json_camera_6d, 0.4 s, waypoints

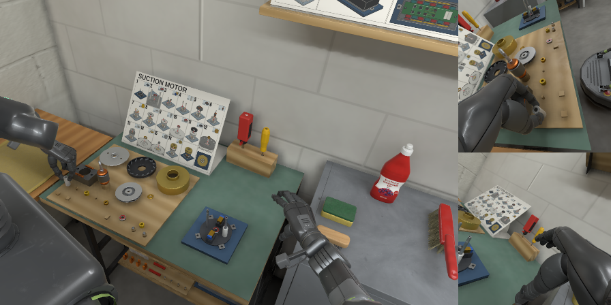R 143 183 911, -28 18 94, -12 -98 15, 96, tips 15 -12 123, 21 106 124, 4 106 125, -13 107 122, -28 104 102. L -567 86 1111, -8 86 50, -100 -9 0, 3, tips 15 -34 124, 16 -59 125, 7 -44 65, -10 -40 58, -21 -40 53. Base. Camera 868, 7 -76 -64
{"right": {"position": [0.143, 0.183, 0.911], "rotation": [-0.952, 0.066, -0.299, -0.116, -0.981, 0.153], "gripper": 0.096, "thumb": [0.015, -0.012, 0.123], "index": [0.021, 0.106, 0.124], "middle": [0.004, 0.106, 0.125], "ring": [-0.013, 0.107, 0.122], "little": [-0.028, 0.104, 0.102]}, "left": {"position": [-0.567, 0.086, 1.111], "rotation": [-0.043, 0.498, -0.866, -0.996, -0.088, -0.001], "gripper": 0.003, "thumb": [0.015, -0.034, 0.124], "index": [0.016, -0.059, 0.125], "middle": [0.007, -0.044, 0.065], "ring": [-0.010, -0.040, 0.058], "little": [-0.021, -0.040, 0.053]}, "base": [0.000, 0.000, 0.000]}

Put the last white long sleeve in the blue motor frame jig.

{"right": {"position": [0.143, 0.184, 0.911], "rotation": [-0.952, 0.064, -0.300, -0.114, -0.982, 0.152], "gripper": 0.096, "thumb": [0.015, -0.012, 0.123], "index": [0.021, 0.106, 0.124], "middle": [0.004, 0.106, 0.125], "ring": [-0.013, 0.107, 0.122], "little": [-0.028, 0.104, 0.102]}, "left": {"position": [-0.538, 0.042, 1.063], "rotation": [-0.038, 0.499, -0.865, -0.996, -0.084, -0.005], "gripper": 0.000, "thumb": [0.017, -0.045, 0.120], "index": [0.018, -0.048, 0.122], "middle": [0.007, -0.045, 0.063], "ring": [-0.011, -0.042, 0.056], "little": [-0.021, -0.041, 0.051]}, "base": [0.000, 0.000, 0.000]}
